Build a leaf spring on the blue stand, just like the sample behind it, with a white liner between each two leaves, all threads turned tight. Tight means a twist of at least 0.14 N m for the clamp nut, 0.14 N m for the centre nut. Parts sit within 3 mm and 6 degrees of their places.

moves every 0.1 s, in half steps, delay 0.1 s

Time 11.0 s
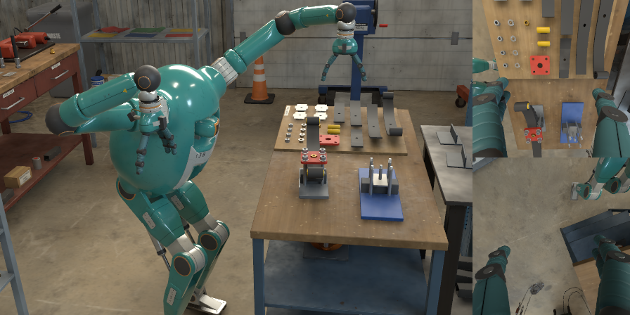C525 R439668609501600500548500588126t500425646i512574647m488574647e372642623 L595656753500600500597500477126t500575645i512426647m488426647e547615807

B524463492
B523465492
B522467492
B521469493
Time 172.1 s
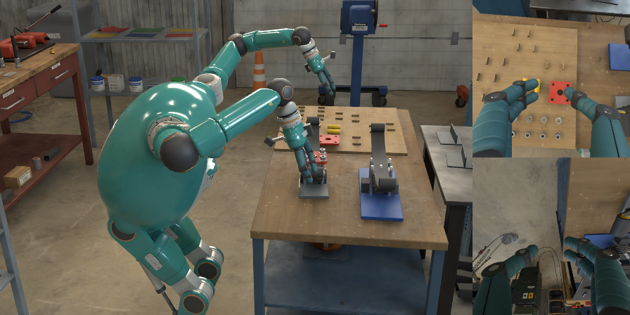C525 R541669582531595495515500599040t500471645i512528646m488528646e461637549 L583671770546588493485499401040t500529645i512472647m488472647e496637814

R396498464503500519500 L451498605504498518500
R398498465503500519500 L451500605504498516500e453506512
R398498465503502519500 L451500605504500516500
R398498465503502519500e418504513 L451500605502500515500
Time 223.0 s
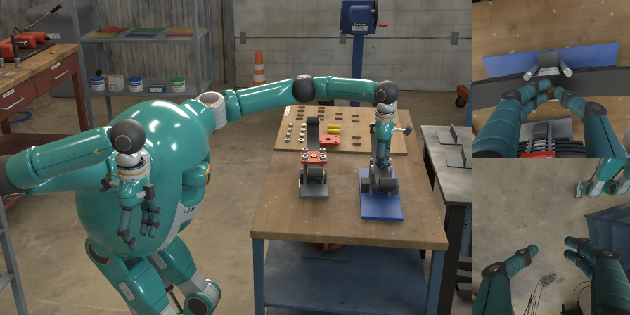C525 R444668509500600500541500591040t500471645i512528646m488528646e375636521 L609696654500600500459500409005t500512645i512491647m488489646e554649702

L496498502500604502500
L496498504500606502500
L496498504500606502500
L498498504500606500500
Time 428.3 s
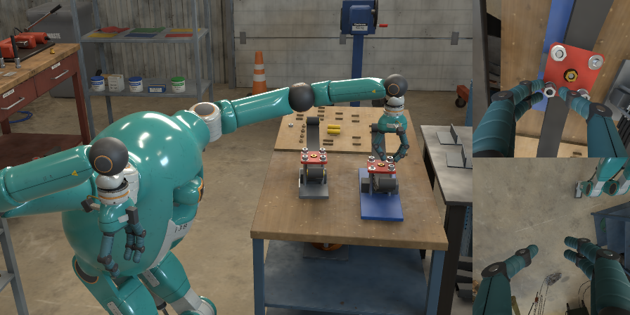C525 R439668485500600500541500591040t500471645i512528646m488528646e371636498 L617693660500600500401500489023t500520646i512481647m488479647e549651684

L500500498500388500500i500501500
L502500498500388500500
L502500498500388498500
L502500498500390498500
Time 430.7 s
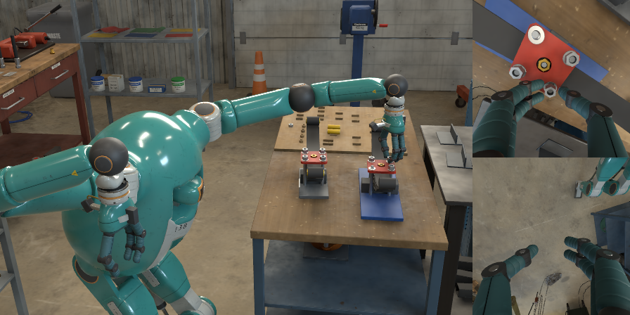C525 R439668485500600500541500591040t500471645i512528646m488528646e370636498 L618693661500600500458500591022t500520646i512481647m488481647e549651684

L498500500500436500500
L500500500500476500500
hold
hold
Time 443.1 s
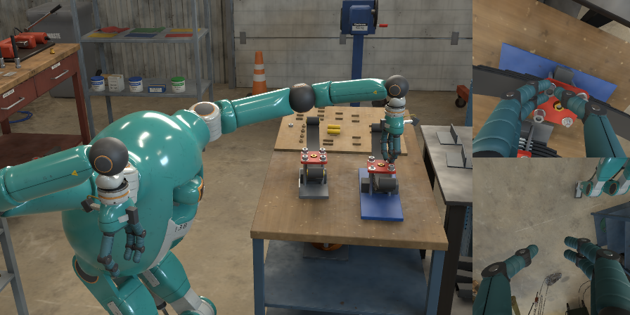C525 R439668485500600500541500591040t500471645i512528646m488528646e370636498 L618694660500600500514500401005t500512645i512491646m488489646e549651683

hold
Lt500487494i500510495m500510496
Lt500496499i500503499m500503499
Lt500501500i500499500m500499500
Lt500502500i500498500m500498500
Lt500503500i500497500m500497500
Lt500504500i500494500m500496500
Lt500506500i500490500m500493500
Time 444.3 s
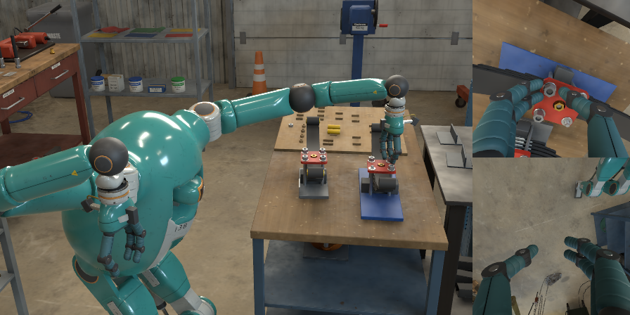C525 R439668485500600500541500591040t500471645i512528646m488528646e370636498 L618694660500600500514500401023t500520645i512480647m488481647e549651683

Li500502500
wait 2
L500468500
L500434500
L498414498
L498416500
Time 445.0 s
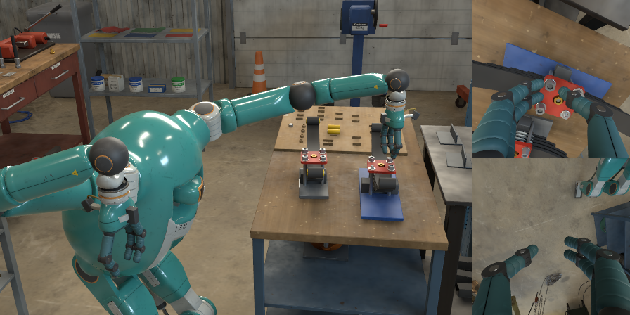C525 R439668485500600500541500591040t500471645i512528646m488528646e370636498 L618687660500600500514500401022t500520645i512481647m488481647e549648681

L500432500
L500454500
L500476500
hold
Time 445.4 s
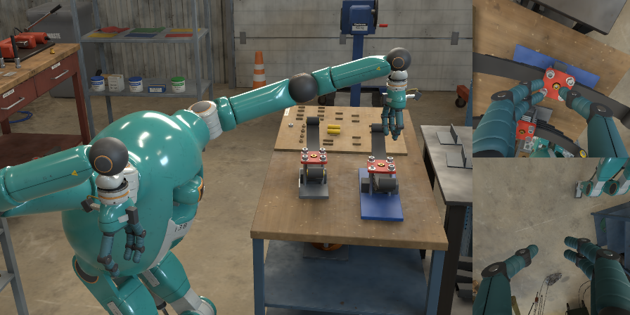C525 R439668485500600500541500591040t500471645i512528646m488528646e370636498 L618672660500600500514500401022t500520645i512481647m488481647e549639673

L500500500
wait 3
L500502500
hold
L502502500
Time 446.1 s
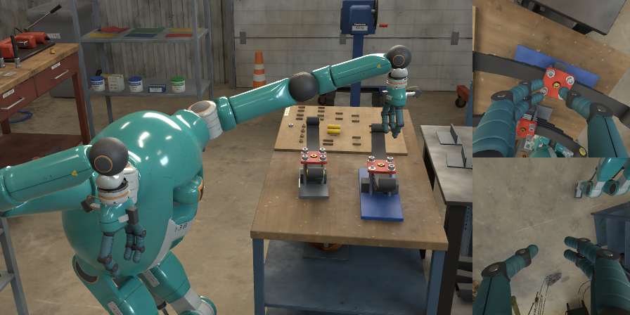C525 R439668485500600500541500591040t500471645i512528646m488528646e370636498 L618671660500600500514500401022t500520645i512481647m488481647e549638672

hold
hold
hold
B500501501
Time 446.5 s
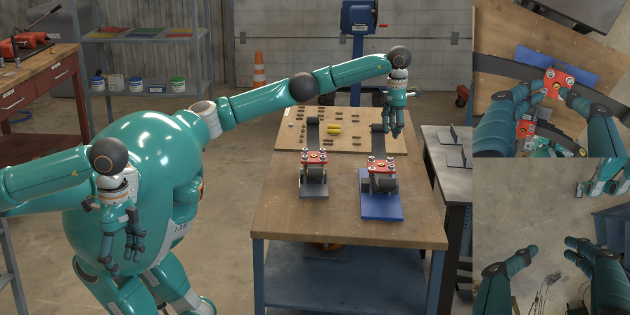C525 R439668485500600500541500591040t500471645i512528646m488528646e370636498 L618672660500600500514500401022t500520645i512481647m488481647e549639672

B499506503
B497512505
B496518508
B495524511
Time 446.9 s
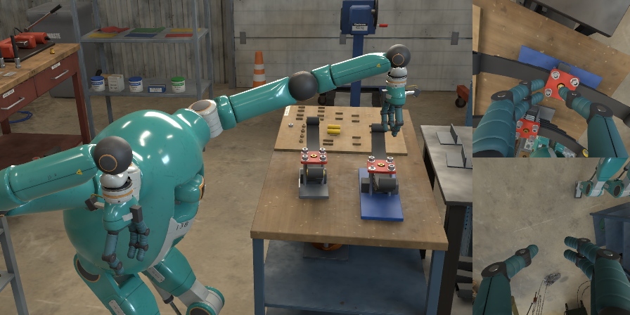C525 R441668489500600500540500592040t500471645i512528646m488528646e372636500 L618672665500600500515500401022t500520645i512481647m488481647e549639675

L500500502 B494528513
B493531514
B492534515
B492535516
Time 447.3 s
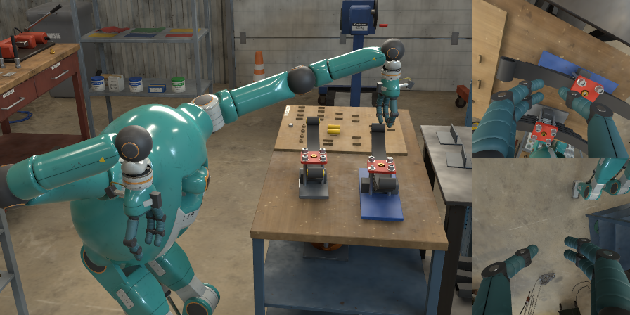C525 R449668502500600500536500593040t500471645i512528646m488528646e379636509 L619671685500600500519500402022t500520645i512481647m488481647e549638691

B492534516
B492532515
B493530514
B494526512
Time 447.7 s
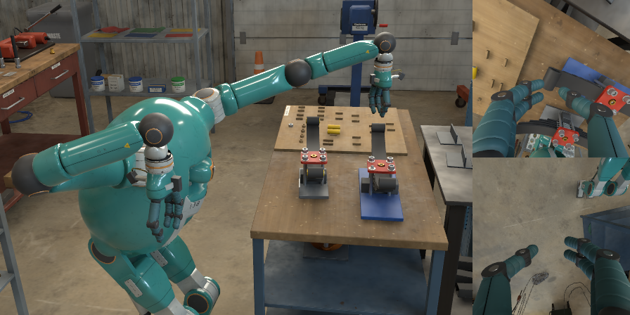C525 R458668518500600500532500595040t500471645i512528646m488528646e387636522 L619672710500600500524500403022t500520645i512481647m488481647e549638712

B495522510
B496516508
B498510505
hold
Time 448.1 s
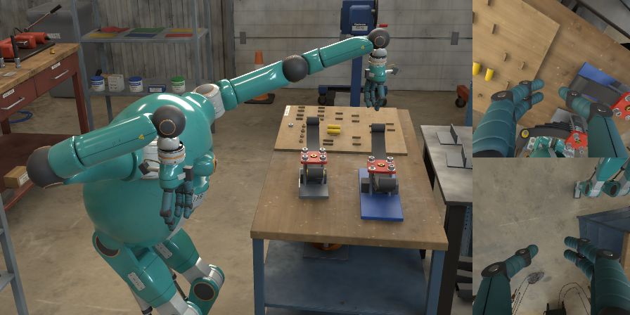C525 R462667528500600500529500596040t500471645i512528646m488528646e392636531 L618672724500600500527500404022t500520645i512481647m488481647e547638726

hold
hold
hold
hold
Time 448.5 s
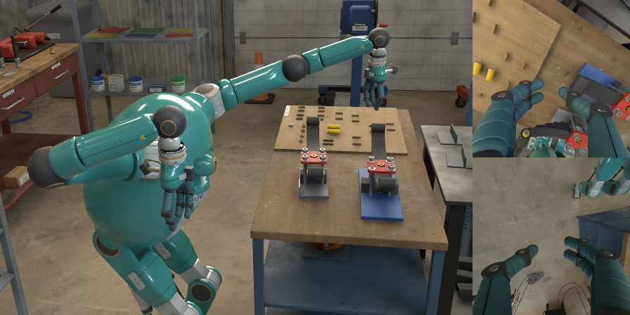C525 R462668528500600500529500596040t500471645i512528646m488528646e393636532 L618671724500600500527500404022t500520645i512481647m488481647e547638727

hold
hold
hold
L483506520500496500500
L464514544500490500500
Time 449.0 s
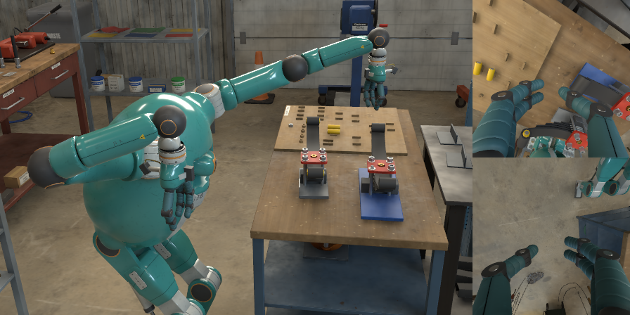C525 R462668528500600500529500596040t500471645i512528646m488528646e393636532 L618671724500600500527500404022t500520645i512481647m488481647e547638727

L445520570498486500500
L431524584498484500500
L422526593500480500500
L418528595498480502500
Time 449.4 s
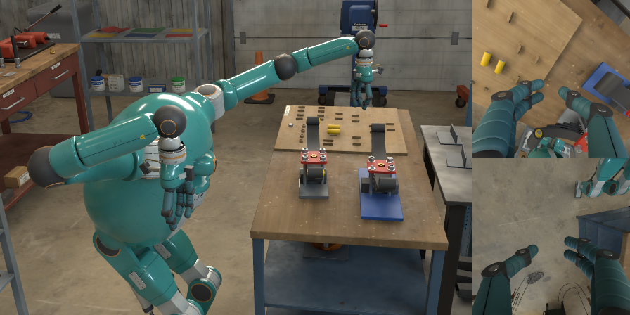C525 R462668528500600500529500596040t500471645i512528646m488528646e393636532 L607676738501600500536500407022t500520645i512481647m488481647e538643751

L418530597498480502500
L420532599500480500500
L420532597500480500500
L420534597498480502500
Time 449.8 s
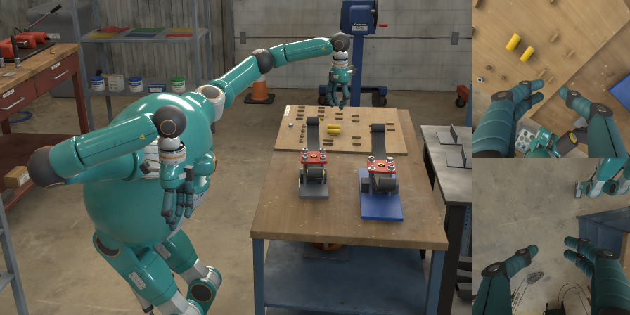C525 R462668528500600500529500596040t500471645i512528646m488528646e393636532 L589682759501600501550500413022t500520645i512481647m488481647e518642772

L420536597498480502500
L420536597500480500500e413466524
L422538595500480500500
L422542593500480500500
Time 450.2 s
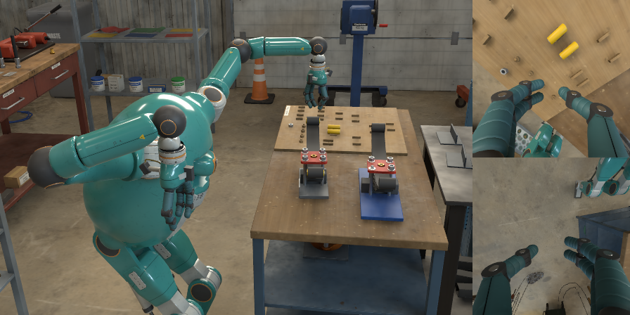C525 R462668528500600500529500596040t500471645i512528646m488528646e393636532 L571690780500600500562500422022t500520645i512481647m488481647e497634779

L427546586502482500500
L437544573502484500500
L453542559500486500500
L464540544500490500500
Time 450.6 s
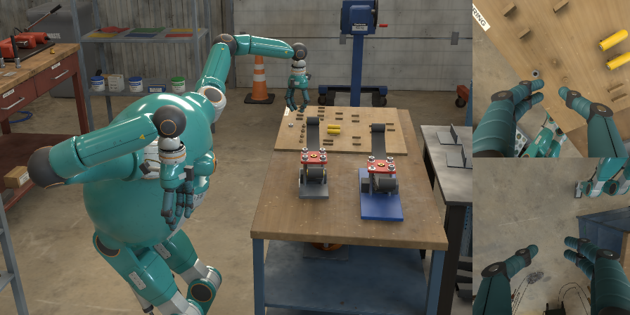C525 R462668528500600500529500596040t500471645i512528646m488528646e393636532 L556700798500600500573500431022t500520645i512481647m488481647e485629780

L479534526
L488526513502498500500
L495514505
hold
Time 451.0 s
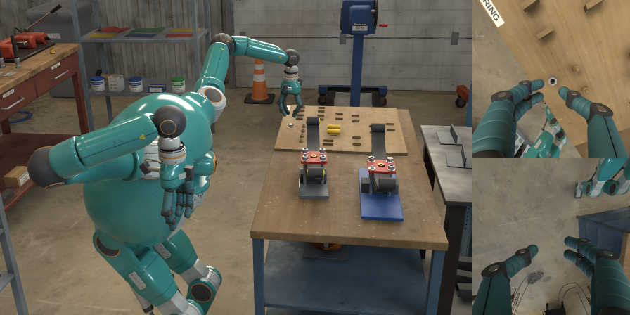C525 R462668528500600500529500596040t500471645i512528646m488528646e393636532 L551708805500600500576500435022t500520645i512481647m488481647e483629781

hold
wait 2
L505518495500498500500
L507536491e511514505
L507542493498498500500
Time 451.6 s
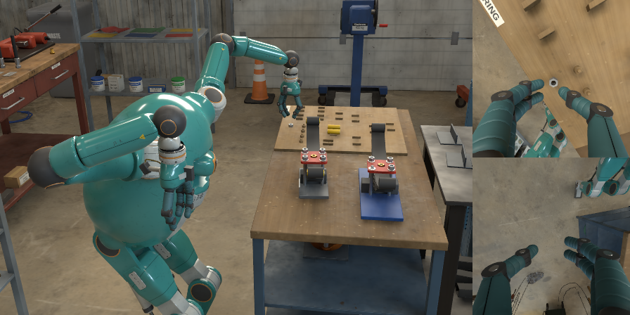C525 R462668528500600500529500596040t500471645i512528646m488528646e393636532 L551710804500600500576500435022t500520645i512481647m488481647e484629781

L504538497
L500528500
L500518500
L500510500
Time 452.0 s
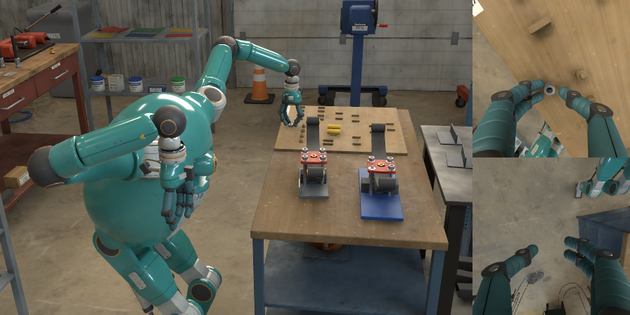C525 R462668528500600500529500596040t500471645i512528646m488528646e393636532 L552718803500600499577499436022t500520645i512481647m488481647e487632781

hold
L500504500
hold
Lm500501500
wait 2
Lt500495500i500505500m500505500
hold
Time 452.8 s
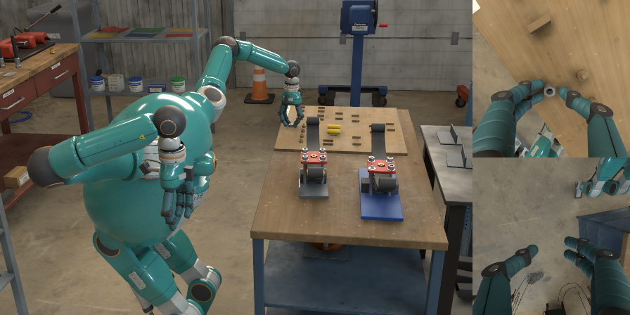C525 R462668528500600500529500596040t500471645i512528646m488528646e393636532 L552718803500600499577499436022t500520645i512481647m488481647e487632781

Li500505500m500505500
Lt500494500i500505500m500505500
L498504502502500502500i500505500m500505500
Lt500494500i500506500m500506500
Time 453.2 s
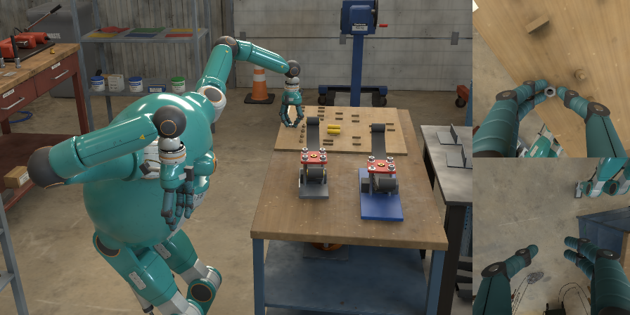C525 R462668528500600500529500596040t500471645i512528646m488528646e393636532 L552718803501600499577499436014t500517646i512487647m488486647e487632781

Lt500493499i500506500m500506500
Lt500495498i500502499m500502499
Lt500490495i500505497m500505497
Lt500486494i500508496m500508496
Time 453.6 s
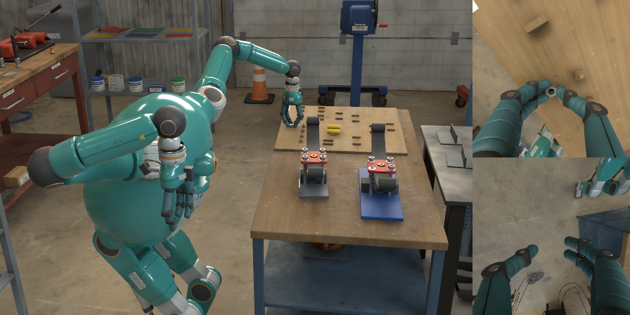C525 R462668528500600500529500596040t500471645i512528646m488528646e393636532 L553718803501600499577499436010t500516647i512490647m488489647e487632781

Lt500485494i500509496m500509496
hold
hold
L496484503
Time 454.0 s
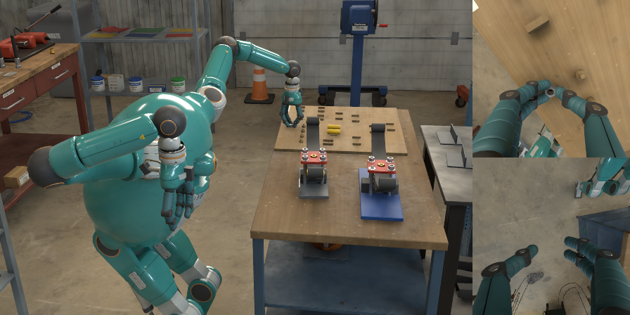C525 R462668528500600500529500596040t500471645i512528646m488528646e393636532 L552718803500600500577499436007t500514645i512491646m488490646e487632781

L498462504
L500448500
L500450498
L500460500
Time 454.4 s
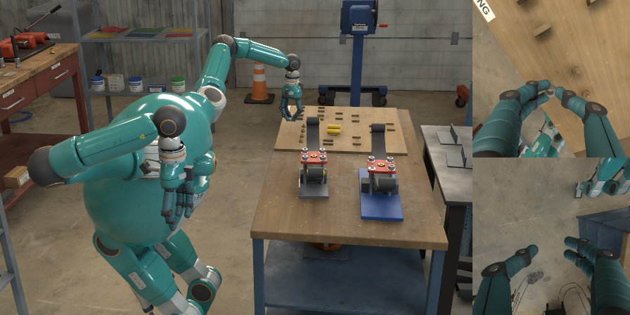C525 R462668528500600500529500596040t500471645i512528646m488528646e393636532 L552710803500600500577500436006t500513645i512491646m488490646e485630781

L500472500
L500486500
hold
hold
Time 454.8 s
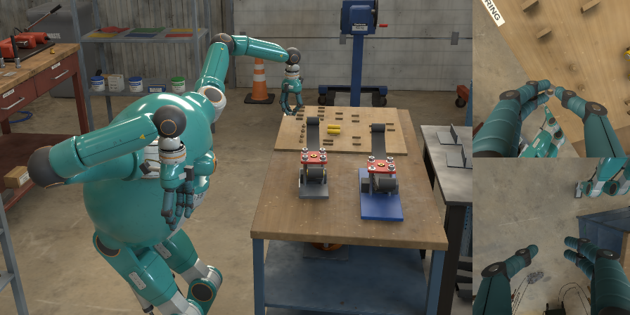C525 R462668528500600500529500596040t500471645i512528646m488528646e393636532 L552705803500600500577500436006t500513645i512491646m488490646e483629781

B500500499
B500501490
B500502473
L502500500 B499503455
B499504443
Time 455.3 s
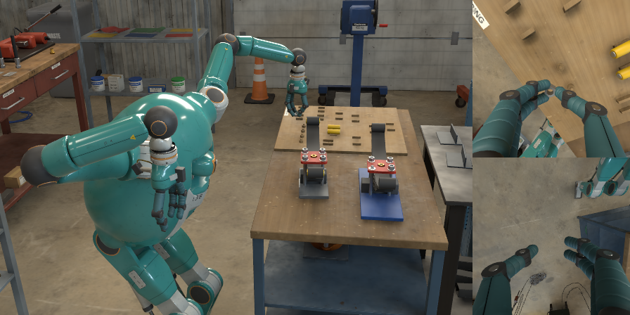C525 R455668527500600500534500594040t500471645i512528646m488528646e388636534 L560705797500600500573500432006t500513645i512491646m488490646e488629779

B499505440
B499505444
B499504455
B500502471
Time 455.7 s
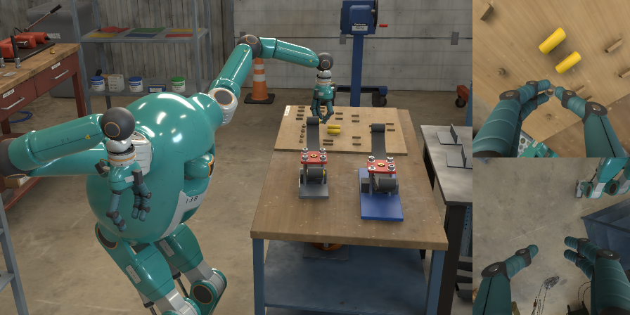C525 R433668528500600500550500587040t500471645i512528646m488528646e368636546 L582705775500600500561500420006t500513645i512491646m488490646e509629770

hold
hold
hold
hold
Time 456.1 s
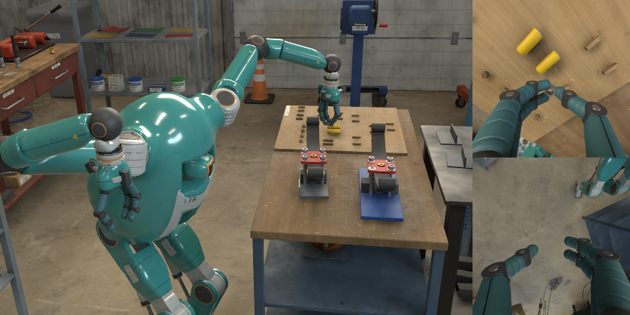C525 R429668528500600500553500585040t500471645i512528646m488528646e362636550 L586705771500600500558500418006t500513645i512491646m488490646e514629766

hold
hold
L502480484t500488495i500510496m500509496
L505460461
L509454432
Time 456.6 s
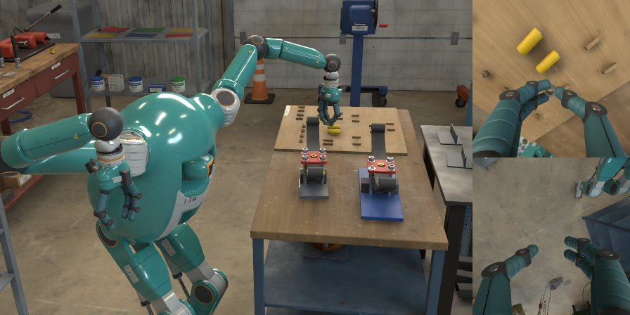C525 R429668528500600500553500585040t500471645i512528646m488528646e362636549 L586704770500600500558500418006t500513645i512491646m488490646e514629767

L513456405
L515460389
L515466381498498500500
L515470381498486500500
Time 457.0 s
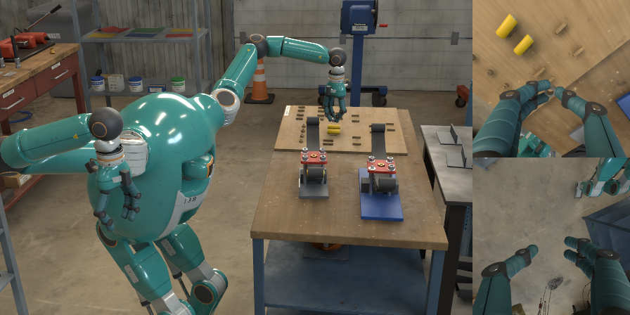C525 R429668528500600500553500585040t500471645i512528646m488528646e362636549 L588694751500600501558501418006t500513645i512491646m488490646e516628765

L516474385498468500500
L515480393498442500500
L512484399498418500500
L512484401500406500500
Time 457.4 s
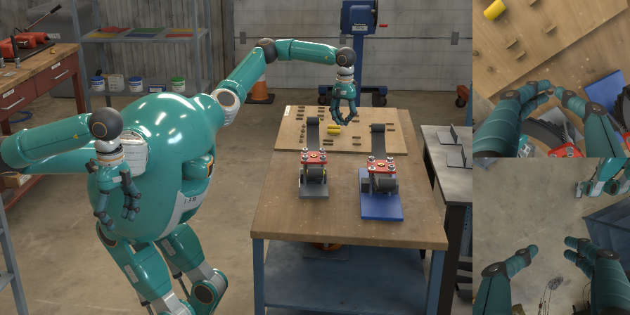C525 R429668528500600500553500585040t500471645i512528646m488528646e362636549 L592688726500600500576500435006t500513645i512491646m488490646e526632761

L512484399500402500500
L512486397498400500500
L512488397498400500500e565536446
L512490399500400502500e564530436
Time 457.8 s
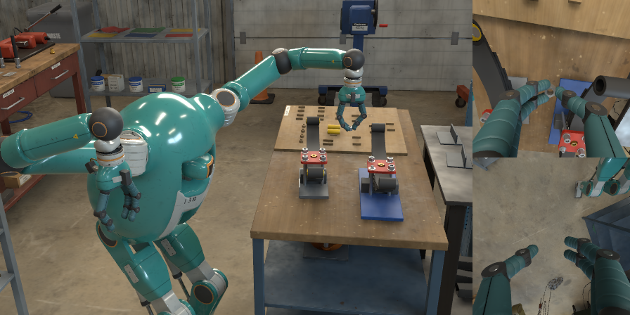C525 R429668528500600500553500585040t500471645i512528646m488528646e362636549 L594684704500600500600500501006t500513645i512491646m488490646e540640753

L514490397500400500500e561526429
L512496397500400500500e554524426
L512496399500400500500e549520420
L512498399500400500500e543514415
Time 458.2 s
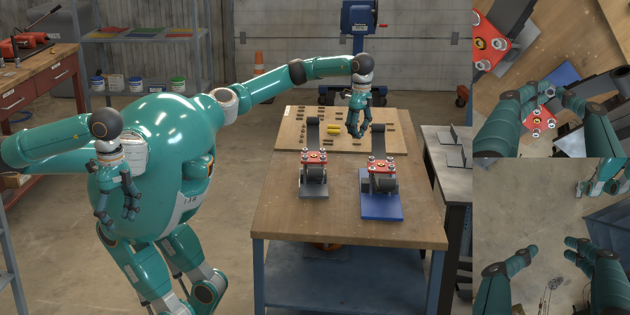C525 R429668528500600500553500585040t500471645i512528646m488528646e362636549 L597682682500600500573500569006t500513645i512491646m488490646e553646738

Re500500500 L512502399500402500500e533496417
L511506408502410500500e527492421
L511508418502420498500e518490431
L507518434500434498500e513490448
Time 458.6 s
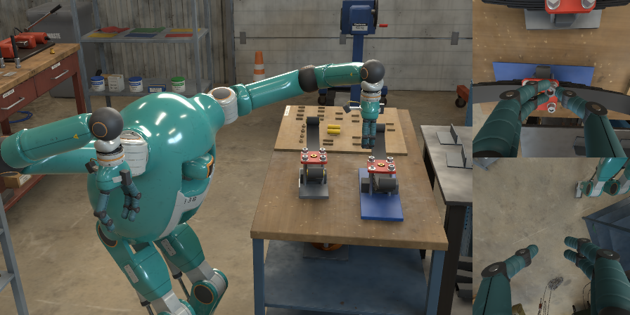C525 R429668528500600500553500585040t500471645i512528646m488528646e362636549 L600682661499600500509500600006t500513645i512491646m488490646e561647720

L505520451500450498500
L504524469500470498500
L502522486
L500516498
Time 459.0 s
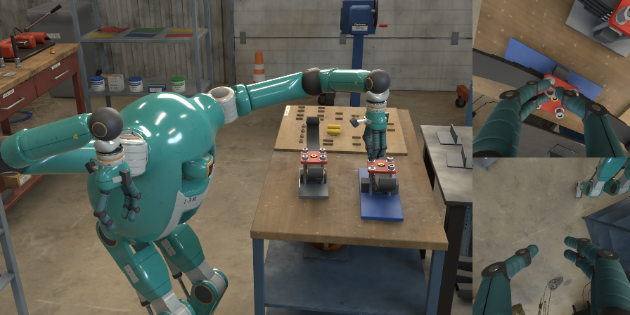C525 R429668528500600500553500585040t500471645i512528646m488528646e362636549 L601687649500600501471499596006t500513645i512491646m488490646e563646710

hold
hold
hold
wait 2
L500502502
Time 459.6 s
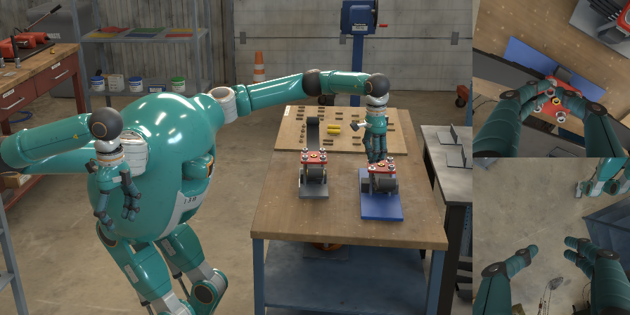C525 R429668528500600500553500585040t500471645i512528646m488528646e362636549 L601689649501600500471500596006t500513645i512491646m488490646e563647711

L501502504
L500504502
L500506500
L500508500
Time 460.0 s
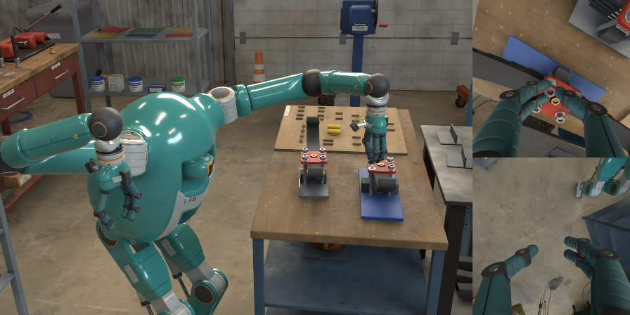C525 R429668528500600500553500585040t500471645i512528646m488528646e362636549 L601689649500600500471500596006t500513645i512491646m488490646e563647711

L500508500
L500508500
L498508500
L498508500
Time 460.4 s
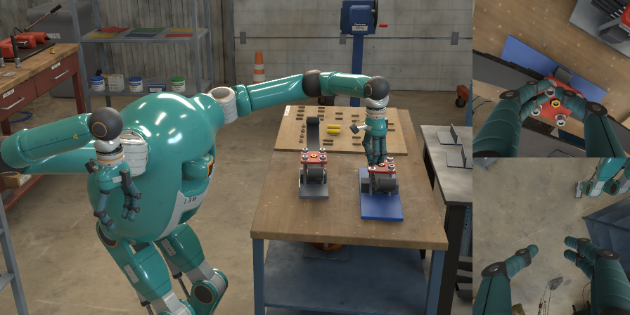C525 R429668528500600500553500585040t500471645i512528646m488528646e362636549 L601691649500600500471500596006t500513645i512491646m488490646e563648711

L500508500
L500508500
L500506500
hold
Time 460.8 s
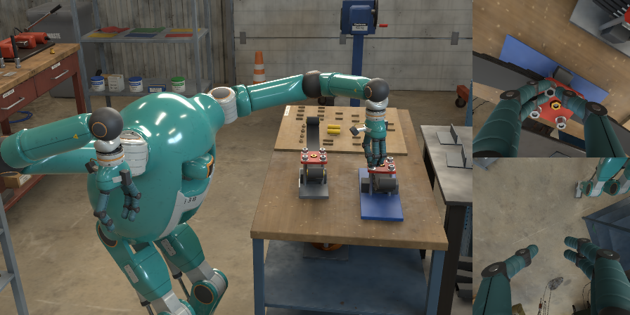C525 R429668528500600500553500585040t500471645i512528646m488528646e362636549 L601692649501600500471500596006t500513645i512491646m488490646e563649712

Li500508497
hold
L500500500
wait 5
L498500502500510500500
L498500502500524500500
L500502502500548502500
